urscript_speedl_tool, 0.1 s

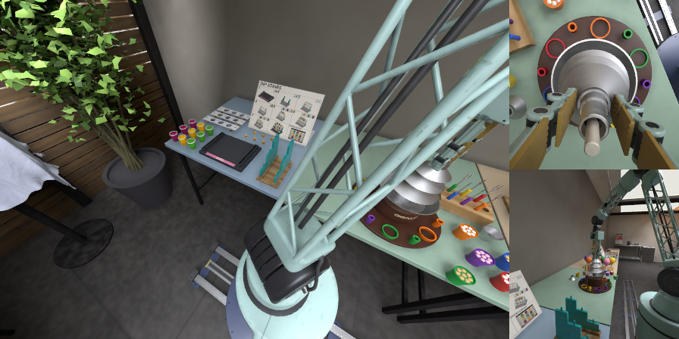R 609 384 402, 0 100 0, -91 0 -42, 51. Base. Camera 1443, 0 73 68, 100 0 0

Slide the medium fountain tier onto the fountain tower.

speedl(in_tool([0.000, 0.000, 0.000, 0.00, 0.00, 0.00]), a=5)
rq_move(166)
set_base([0.000, 0.000, 0.00])
